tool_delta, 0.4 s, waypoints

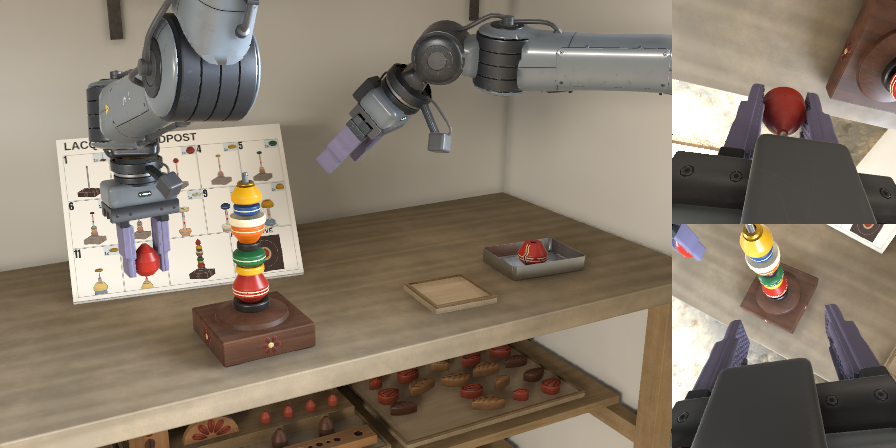R 5 260 1139, -62 71 33, 47 1 88, 72. L -274 400 1085, 0 100 0, 86 0 51, 36. Base. Camera 566, 0 30 95, 100 2 0

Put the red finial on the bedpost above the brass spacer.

R511500489 L501499484500500500490 B500500500
